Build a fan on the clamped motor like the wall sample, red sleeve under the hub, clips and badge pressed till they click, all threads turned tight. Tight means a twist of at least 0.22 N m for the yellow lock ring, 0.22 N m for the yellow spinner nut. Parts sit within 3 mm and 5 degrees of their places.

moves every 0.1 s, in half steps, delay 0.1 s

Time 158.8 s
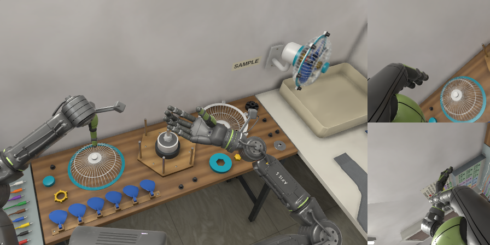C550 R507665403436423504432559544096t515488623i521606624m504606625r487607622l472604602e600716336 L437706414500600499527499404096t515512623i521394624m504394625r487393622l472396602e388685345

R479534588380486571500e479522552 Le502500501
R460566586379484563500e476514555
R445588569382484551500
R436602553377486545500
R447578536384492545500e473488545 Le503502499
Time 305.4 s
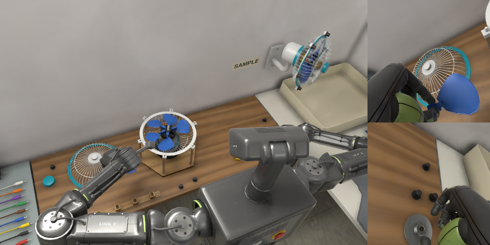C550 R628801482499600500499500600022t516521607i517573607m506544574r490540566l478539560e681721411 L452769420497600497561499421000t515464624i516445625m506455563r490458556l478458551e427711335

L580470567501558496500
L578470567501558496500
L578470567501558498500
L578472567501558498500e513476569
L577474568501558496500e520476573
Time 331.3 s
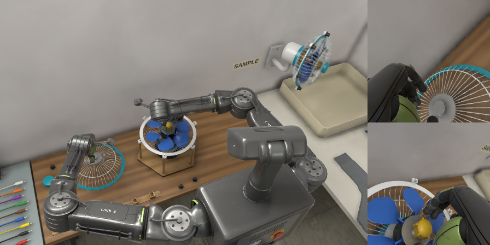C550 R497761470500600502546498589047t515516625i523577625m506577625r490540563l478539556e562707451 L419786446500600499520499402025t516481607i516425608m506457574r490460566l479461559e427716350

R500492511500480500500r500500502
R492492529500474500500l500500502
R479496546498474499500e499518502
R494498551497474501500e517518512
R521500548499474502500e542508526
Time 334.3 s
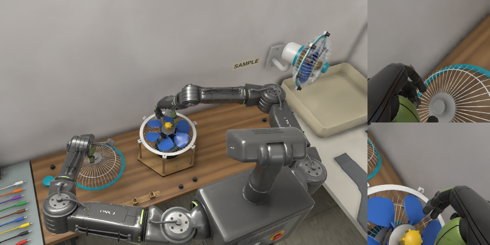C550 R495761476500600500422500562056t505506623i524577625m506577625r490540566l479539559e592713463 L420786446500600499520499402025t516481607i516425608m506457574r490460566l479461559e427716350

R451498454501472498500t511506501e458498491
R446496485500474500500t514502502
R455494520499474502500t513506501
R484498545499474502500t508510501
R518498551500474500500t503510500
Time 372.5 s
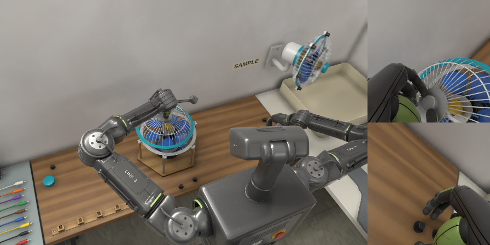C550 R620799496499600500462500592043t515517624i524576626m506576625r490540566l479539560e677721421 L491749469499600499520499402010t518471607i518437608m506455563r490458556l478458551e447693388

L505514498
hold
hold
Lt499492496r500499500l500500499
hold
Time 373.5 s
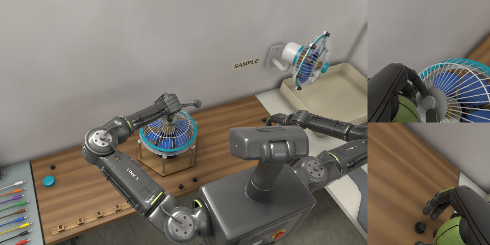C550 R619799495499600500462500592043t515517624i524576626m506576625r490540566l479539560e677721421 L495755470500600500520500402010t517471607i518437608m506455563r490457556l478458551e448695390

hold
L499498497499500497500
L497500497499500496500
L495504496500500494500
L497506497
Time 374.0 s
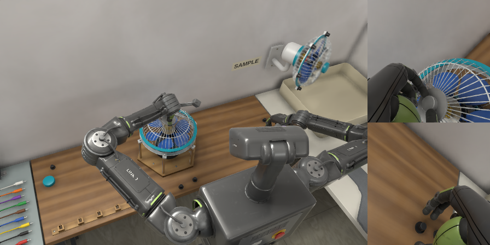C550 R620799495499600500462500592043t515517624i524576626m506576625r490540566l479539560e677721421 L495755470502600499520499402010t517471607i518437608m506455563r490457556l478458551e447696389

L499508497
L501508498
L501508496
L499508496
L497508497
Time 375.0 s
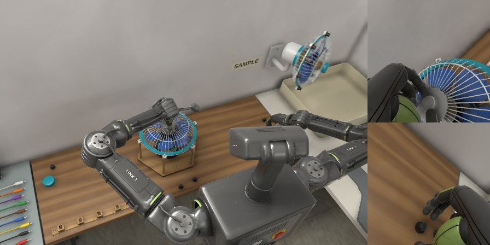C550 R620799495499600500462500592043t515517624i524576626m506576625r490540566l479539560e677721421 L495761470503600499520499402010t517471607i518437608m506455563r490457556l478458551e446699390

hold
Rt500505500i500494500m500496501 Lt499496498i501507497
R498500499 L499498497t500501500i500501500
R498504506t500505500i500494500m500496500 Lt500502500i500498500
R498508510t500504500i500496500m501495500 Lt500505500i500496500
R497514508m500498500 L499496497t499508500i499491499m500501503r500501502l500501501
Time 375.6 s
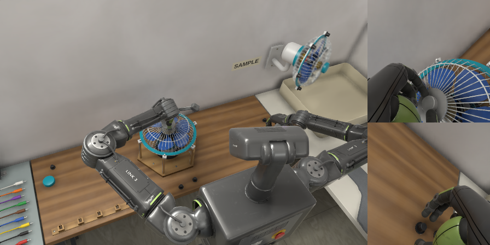C550 R619799496499600500462500592035t515521624i524571626m506573626r490540566l479539560e677721422 L495761470503600499520499402011t517472607i518436608m506455563r490457556l478458551e446699390

R497518501t500508498i499495499m500495499r500501498l500500498 L499492496m500501506r500500504l501502505
R498512499t500503499i499498499m500498499r499500500l500499500 L499480496t499502500i499496500r500501505l501501504e504484499
R501502498t499500500i500501500m500499500 L499472497m500500506r501503505l501502504
R501496498502500501500t500497501r500500501l500500501 L499476497i500501500m500500506r500503504l501501504
Rt500498501 Lm500501505r500502503l501501504
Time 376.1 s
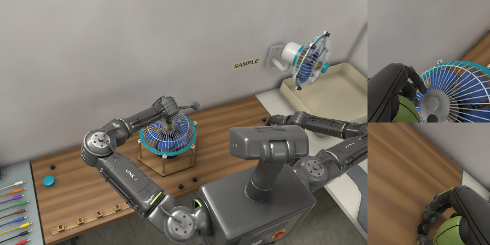C550 R619803497499600500462500592024t515528623i523566625m506567625r490540565l479539559e675720425 L495758470503600499520499402022t516479607i517428608m506456568r490458560l478460554e446697389

Lr500500502l500499503
Lr500500502l500500502
Ll500500501
hold
R499498497t500506500i500495500m500495500 L492492493
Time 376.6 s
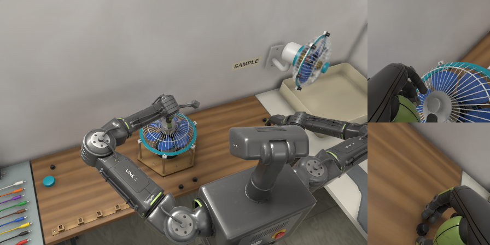C550 R619803498499600500462499592028t515525624i524568625m506568625r490540566l479539560e675720425 L495757470503600499520499402020t516478607i517428608m506457574r490460565l479461559e446696389

L479480486
R499500497i500495500m500495500 L452474468500502500500r500499501
Rt500504500i500495500m500495500 L420480445500504500500
Rt500504500i500495500m500495500 L397496431499508502500e440516402
Rt500504500i500495500m500495500 L391512424499512502500e444522390
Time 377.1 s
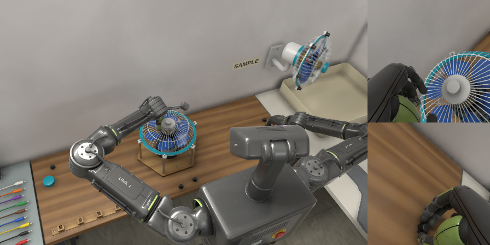C550 R619803498499600500462499592015t515532624i524562626m506561625r490540566l479539560e675720425 L483753462503600499518499402020t516478607i517428608m506457574r490460566l479461559e440697379

R499496497t500505500i500494500m500495500 L395522421501514503500e452528385
Rt500505500i500494500m500499500 L396528422501514504500
Rt499500500i500494500 L398532425499510504500
Rt500503499i499498499m500497499 L397536426499506502500
Rt501509497i499497498m500494498r500500499l500500499 L409532435
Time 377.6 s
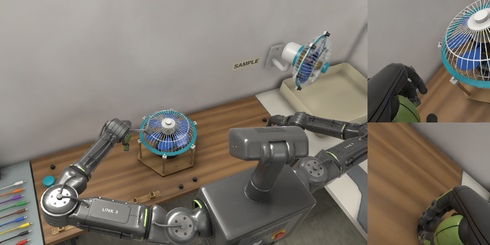C550 R619803497499600500462499592007t515535625i524556626m506559626r490540566l479539560e675720425 L457759443500600499508499400020t516478607i517428608m506457574r490459566l479461559e428705349

Rt502513496i499497498m500493497r500500497l501500497 L429528449
L458516468
Ri499495498r500500497 L483506488
R496490499r500500497l501500497
R487474500500498500500t501512496
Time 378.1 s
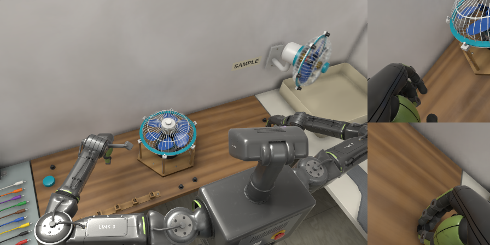C550 R619803497499600500462499592005t516536624i524555625m506557625r490540563l479539557e675720425 L441765432500600500506500400020t516478607i517428608m506457574r490459566l479461559e427712333

R461458503500492500500r500500497 L501498498
R426450505500484500500r500500497l500500498
R395446507500478500500t501512496m499494497l500500498
R385450505501476498500i498494498r499501497
R380452508500476500500t501513496m500493497l500501498
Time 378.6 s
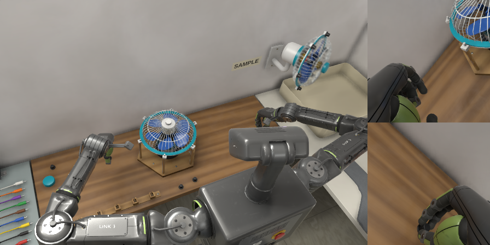C550 R605793498499600500452500588005t516536624i524555625m506557625r491540559l479539553e671718431 L441765432500600499507499400020t516478607i517428608m506457574r490459566l479461559e427712333

R380452508500476500500
R381452506500474500500r500501499
R381452506502474501500r500502499l500501499
R381452506501474503500t501514495m499493497
R381450506499474502500
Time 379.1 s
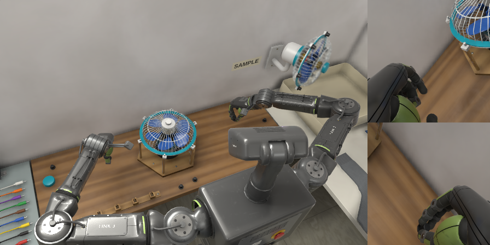C550 R569779501500600500431500572005t516536624i524555625m507557625r490542556l479541551e654713448 L441766432500600499507499400020t516478607i517428608m506457574r490459566l479461559e427712333

R383452506500474500500r500501499l500501500
R383454506502474501500i498493497e404474542
R383456505502474501500
R382454504501472503500
R382458502499472502500
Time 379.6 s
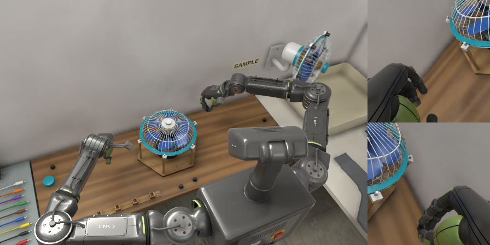C550 R537767502500600500415500553004t516537624i524555625m506557625r490543556l478542551e629706460 L441766432500600499507499400020t516478607i517428608m506457574r490459566l479461559e427712333

R380460503500472500500
R382466502502472501500
R389478500502472501500e383514500
R411492500502478501500e398518495
R446510497501486503500e434520495
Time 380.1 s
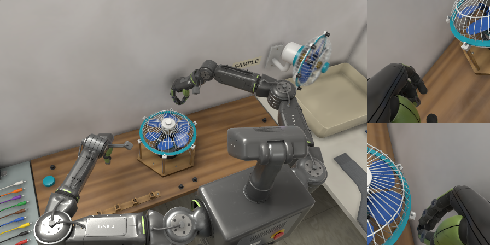C550 R505759503500600500404500529004t516537624i524555625m506557625r490543556l478542551e599709464 L441766432500600499507499400020t516478607i517428608m506457574r490459566l479461559e427712333

R477516498499492502500
R497508501
Rt500514495i499493498m500492497
hold
hold
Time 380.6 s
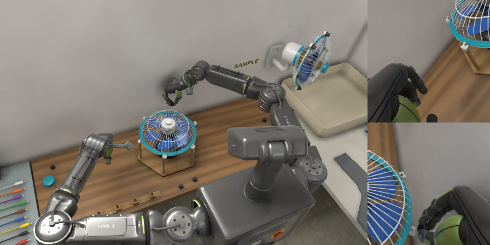C550 R500762503499600500403499524004t516537624i524555625m506557625r490543556l478542551e590712463 L441766432500600499507499400020t516478607i517428608m506457574r490459566l479461559e427712333

hold
hold
R506498500 L504498499
L506498500
hold
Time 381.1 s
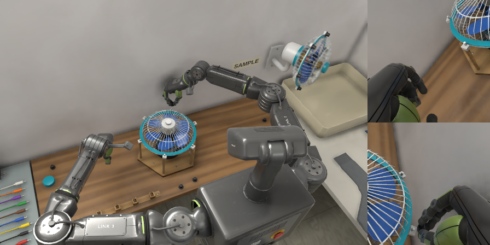C550 R500762503499600500403499524004t515537624i524555625m506557626r490543556l478542551e590712463 L441766432500600499507499400020t516478607i517428608m506457574r490459566l479461559e427712333

hold
hold
R500502494
R498506489 L503496499
R498512489
R501516492
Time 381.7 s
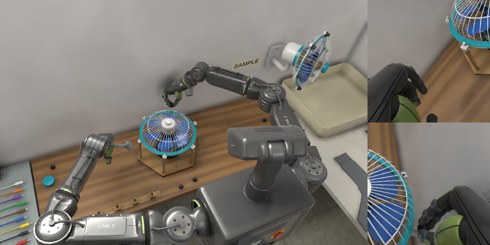C550 R499763502499600500403499524004t515537624i524555625m506557626r490543556l478542551e590712463 L441766432500600499507499400020t516478607i517428608m506457574r490459566l479461559e427712333

R501516496
R503512499
R503510499
R503510499
R505506498
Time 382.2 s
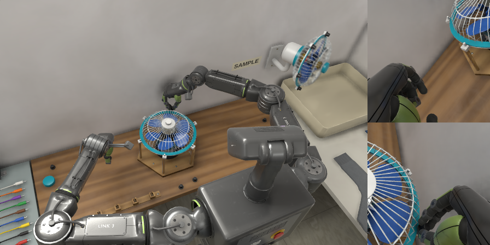C550 R499767501499600500403499524004t515537624i524555625m506557626r490543556l478542551e590714463 L441766432500600499507499400020t516478607i517428608m506457574r490459566l479461559e427712333

R507500498
R509498499m499491496
R509498499
R507498498
hold
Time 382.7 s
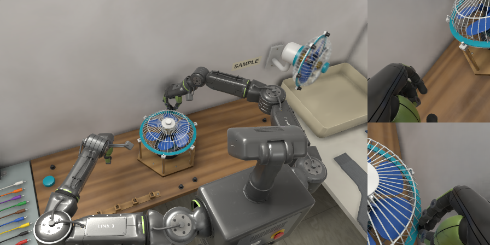C550 R500768501499600500403499524004t515537624i524555625m506557626r490543556l478542551e592715464 L441766432500600499507499400020t516478607i517428608m506457574r490459566l479461559e427712333

hold
R503506499t501516494i498493497m500490495
R501514498t501518493i498492496m500489494
R501518498t501519493
R501522498i498493497
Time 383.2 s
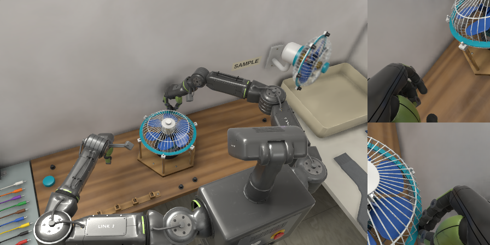C550 R500769501499600500403499525004t516536624i524554625m506556624r490543556l478542551e592715464 L441765432500600499507499400020t516478607i517428608m506457574r490459566l479461559e427712333

R503524499m499491496
R503528499
Rt502521492i498492497
hold
hold
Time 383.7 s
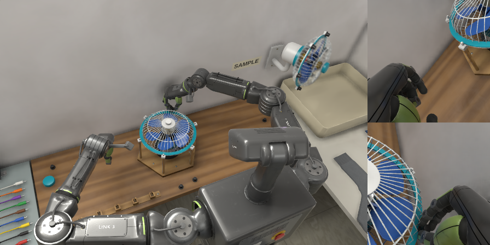C550 R500769501498600501403498525004t516535625i524553624m505555623r490543556l478542551e591716464 L442765431500600499507499400020t516478607i517428608m506457574r490459566l479461559e427712334

Lt501500501i500499502m500500501
Lt501505508i500492510m499499512
Lt503517516i501479517m499488533
Lt499528515i505471514m499458547
Lt500528508i507476506m501445539
Lt498519501i504491500m501451519
Lt498508499i503496499m501471503
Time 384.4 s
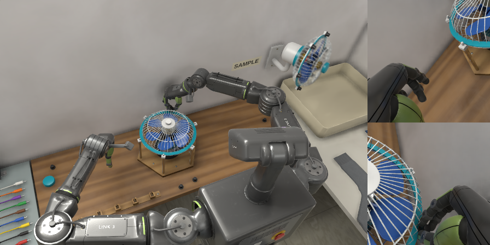C550 R500769501498600501403498525004t516535625i524553624m505555623r490543556l478542551e591716464 L441765431500600499507499400078t517504624i521398625m505423622r490459566l479461559e427712334

Lt498503499
Lt499501500
hold
hold
R504508499t501519494i498494498m500494498 L521490512t500493501i500503501m500503500
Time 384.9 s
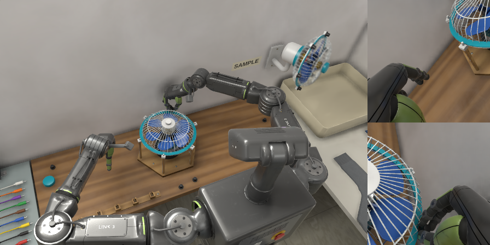C550 R499769501498600501403498525004t516535625i524553624m505555623r490543556l478542551e591716464 L441765431500600499507499400096t515513623i523394624m506394625r490459566l479461559e427712334

R504494499t500508498i499497499m500497499 L545480523t500488501i500512501m500512500
R504492499t500499500i500500499m500500499 L578470537500502500500t500487501i500512501m500512500e502468554
R504492499t500497500i500502500m500502500e501488498 L603468539t500487500i500512500m500512500
R505490498t500495500i500504500m500504500e498490499 L621468525t500487500i500510500m500512500
R503486497t500490499i501513500m500512500r500499504l500499503 L628474506t500487500i500511500m500512500
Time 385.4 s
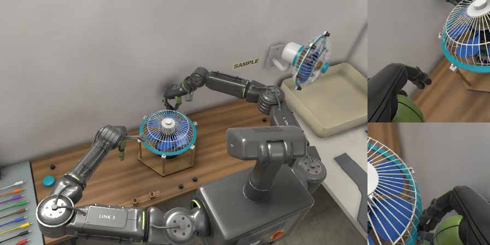C550 R499769501499600500403500524006t516534625i524555625m505556624r490543556l478542551e591715464 L453761438500600499506499400079t515500624i523406626m506405625r490459566l479461559e427706344

R503476497i501514500m501510501 L629480490500502500500t500486500i500511500m500512500
R507462498500504500500t500495499i500510500r500498507l501498506 L627486478t500488500i500511500m500512500
R523462502500512500500t499499500m501503501l500499503 L626490469t500490500i500512500m500512500
R547474506500524500500i499500500r500500504l500500503 L624494464t500496500i500508500m500507500
R576492513500536500500r500500502l500500502e570466502 L624508464t500498499i500502499m500502499r500500499e548470592
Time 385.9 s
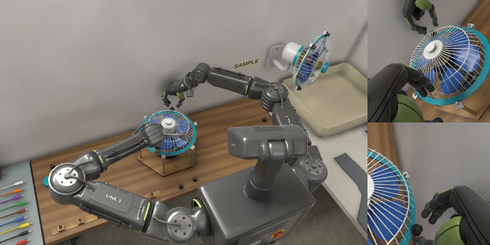C550 R501763501499600500404499527028t516525624i525569625m506567625r490541561l478540555e594711464 L486756437499600499505499400043t515481624i523422626m506423625r490459566l479461559e432698363

R598508517500544500500r500500502e584466498 L620524467t500498500i500504500m500504500r500501500e559476602
R610520519500544500500e589478494 L606546472t500497500
R615526518500540500500r500500502l501500501e588490492 L588568481
R613530518500538500500r500499501e583496488 L562592495t500496499i500502499m500502499r500500499
R611528517500536500500e578498484 L540608506501502498500t500501500i500501500m500501500r500499500
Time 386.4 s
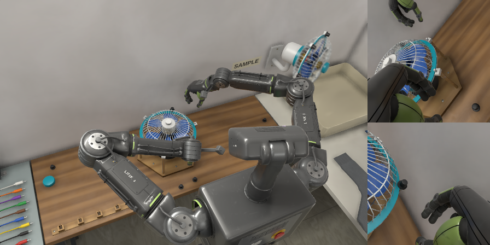C550 R527765506499600500421499561029t515525624i524569625m506568625r490541565l478540558e616704463 L519765429499600499505499400029t515475624i523431626m506432625r490460566l479461559e447696390

R611528517500534500500l500499501 L524618509t499500500m500499500
R613530516500534500500 L516618510500502500500t500501501
R615532516499534497500 L510596508m500499500e517572523
R613532516499534497500e535506487 L507566505e515546512
R613530516500536500500e561518471 L501532503
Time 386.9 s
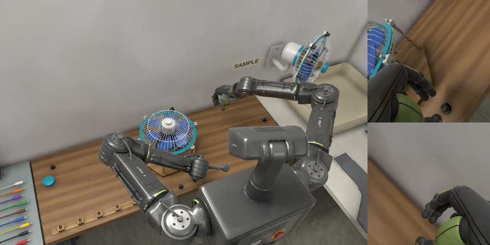C550 R555773511499600501442499581028t515525624i524569625m506568625r490540566l479539559e638706457 L526793431499600499504499400028t515475624i523432626m506431625r490460566l479461559e456718403

R614530514502536501500e565530468
R613532516500536500500e553526470
R609534516501534498500e544520471 L499498497
R611534517501536498500e540520472
R610536514500540500500e535522474
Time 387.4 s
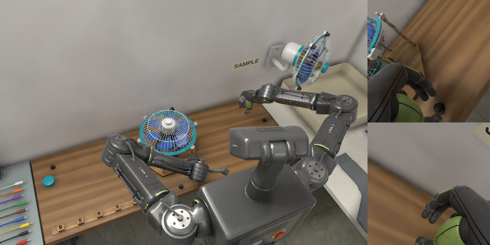C550 R588783517499600501475499597028t515525624i524569625m506568625r490540566l479539559e653711449 L526799432499600499503499400028t515475625i523432626m506431625r490460566l479461559e457721403

R606542513500542500500e527518478
R594542511501540498500e515516488
R567542507501530498500e508522495
R541538504500518500500e504526499 L499498497
R517522500500508500500
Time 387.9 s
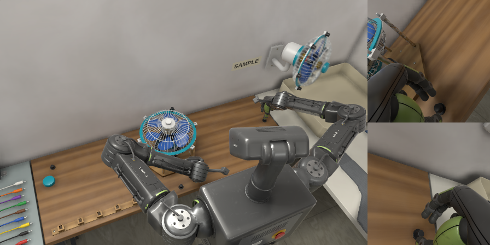C550 R614795521499600501510500600028t515525624i524569625m506568625r490540566l479539559e660716444 L526799432499600499503499400028t515475625i523432626m506431625r490460566l479461559e456720403

hold
R497496497
hold
hold
hold
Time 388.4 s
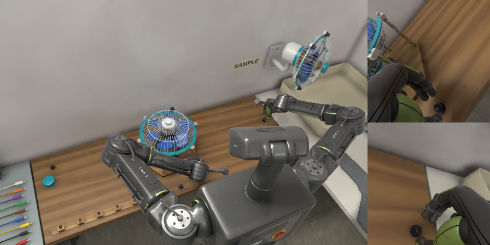C550 R617798521499600500513500599028t515525624i524569625m506568625r490540566l479539559e660718444 L526799432499600499503499400028t515475625i523432626m506431625r490460566l479461559e456721403

R497498497
R495498496 L497498497
R495496496
hold
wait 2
L500510500t500494500i500506500m500505500
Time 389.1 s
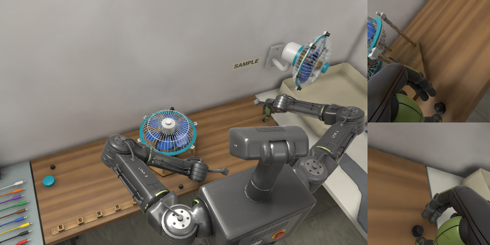C550 R616798521499600500513500599028t515525624i524569625m506568625r490540566l479539559e660718444 L526799432499600499503499400028t515475625i523432626m506431625r490460566l479461559e456721403

L500520500
L499522497t500494500i500506500m500505500
L499518497t500495500i500506500m500505500
L499512497t500495500i500506500m500505500
Lt500495500i500506500m500505500
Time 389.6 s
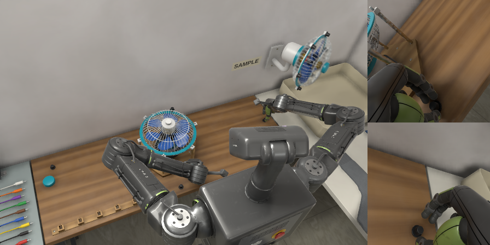C550 R616798521499600500513500599028t515525624i524569625m506568625r490540566l479539559e660718444 L526804432499600499503499400015t515468625i523439626m506437625r490460566l479461559e457724403

Lt500495500i500506500m500505500
Lt500498499i500502499m500501499
Lt500493497i499503498m500503498r500500499
Lt501487495i499505497m500505497r500500497l501500498
Lt501489496i499505498m500504498
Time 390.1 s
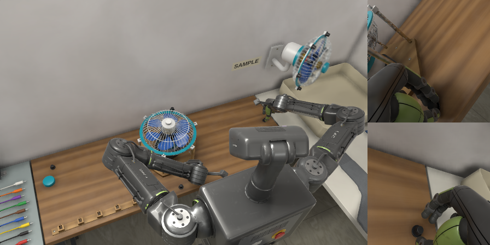C550 R616798521499600500513500599028t515525624i524569625m506568625r490540566l479539559e660718444 L526804432499600499503499400007t515465625i524444626m506441625r490459566l479461559e457725403

Lt501491497r500500497l501499497
Lt501492498r500500497
L499494497m500505498r500500497l501500497
L497474497r500500497l500500498
L494448498500502500500e489456496
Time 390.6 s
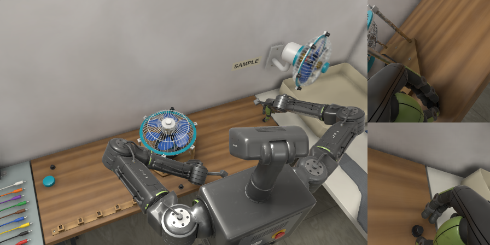C550 R616798521499600500513500599028t515525624i524569625m506568625r490540566l479539559e660718444 L526804432499600499503499400005t515463624i524444625m506441625r490460562l479460556e457725403

L485414499500506500500r500500497l500500498e481428482
L477390500500510500500e466406464
R499496497 L470378502500514500500t501490497r500499497l500499498e458400446
L462378505501516498500t501489496i499506498e456406429
L451390518501518498500t501491497i499505498l500499499e458420417
